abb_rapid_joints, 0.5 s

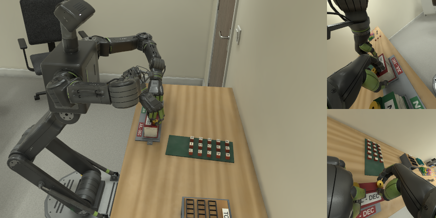R joints 110 30 -108 131 68 -102 133, 402 -134 89, 6 -4 -100, 82 -57 7, 17, tips 12 29 124, 25 61 125, 6 61 124, -9 42 56, -22 42 51. L joints 85 41 -90 116 103 -38 -23, 374 -21 76, 0 -28 -96, -1 96 -28, 34, tips 15 -23 124, 24 -71 125, 6 -71 125, -10 -40 66, -21 -39 59. Torso joints 358. Base. Camera 469 -1238 880, -2 84 -55, 100 5 3
T_ROB_R: MoveAbsJ [109.8,30.1,-107.6,130.7,68.3,-101.7,132.6], vmax, fine, tool0;
T_ROB_R: g_MoveTo 17.0;
T_ROB_R: Set_thumb [11.8,29.0,123.6];
T_ROB_R: Set_index [24.5,61.5,124.6];
T_ROB_R: Set_middle [5.7,60.6,124.2];
T_ROB_R: Set_ring [-9.5,41.7,56.3];
T_ROB_R: Set_little [-22.1,41.7,51.1];
T_ROB_L: MoveAbsJ [84.6,40.6,-89.7,115.7,103.4,-38.2,-23.5], vmax, fine, tool0;
T_ROB_L: g_MoveTo 33.6;
T_ROB_L: Set_thumb [15.4,-22.8,124.5];
T_ROB_L: Set_index [24.0,-71.3,125.2];
T_ROB_L: Set_middle [6.3,-71.5,125.2];
T_ROB_L: Set_ring [-10.2,-40.3,65.7];
T_ROB_L: Set_little [-21.2,-39.3,59.5];
Set_torso [358.1];
Set_base [0.0,0.0,0.0];

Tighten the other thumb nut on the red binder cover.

T_ROB_R: MoveAbsJ [112.1,46.7,-109.8,138.3,55.9,-78.0,97.5], vmax, fine, tool0;
T_ROB_R: g_MoveTo 33.9;
T_ROB_R: Set_thumb [13.8,21.2,123.8];
T_ROB_R: Set_index [24.6,71.1,125.6];
T_ROB_R: Set_middle [5.9,70.7,125.1];
T_ROB_R: Set_ring [-10.3,40.8,61.9];
T_ROB_R: Set_little [-21.1,39.2,56.2];
T_ROB_L: MoveAbsJ [84.6,40.2,-90.4,115.4,103.1,-38.8,-23.1], vmax, fine, tool0;
T_ROB_L: g_MoveTo 32.0;
T_ROB_L: Set_thumb [15.6,-23.1,124.9];
T_ROB_L: Set_index [24.3,-70.6,125.4];
T_ROB_L: Set_middle [6.3,-68.5,126.2];
T_ROB_L: Set_little [-21.0,-39.4,59.1];
Set_torso [357.1];
